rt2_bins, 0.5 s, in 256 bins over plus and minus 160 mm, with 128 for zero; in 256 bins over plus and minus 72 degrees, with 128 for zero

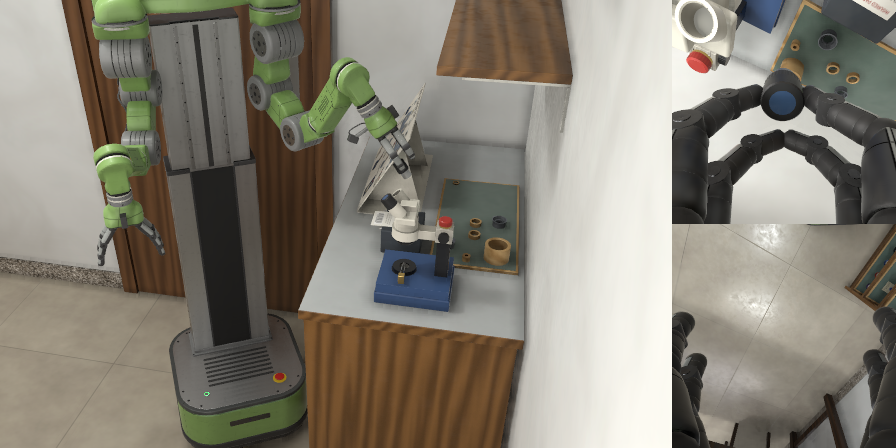R 372 -269 125, 0 0 -100, 0 100 0, 126, tips 18 -74 147, 18 74 147, -18 74 147, -18 -74 147. L 452 430 312, 28 49 -82, -96 17 -23, 24, tips 19 18 146, 18 -21 146, -18 -5 142, -18 6 142. Base. Camera 1938 -200 1155, -81 24 -54, 29 96 -1

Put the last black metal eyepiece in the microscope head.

0 128 128 128 128 128 128 0 128 128 128 128 128 128 128 128 128 128 128 128 165 82 132 132 118 136 238 128 129 129 128 126 129 128 127 128 128 129 128 128 128 128
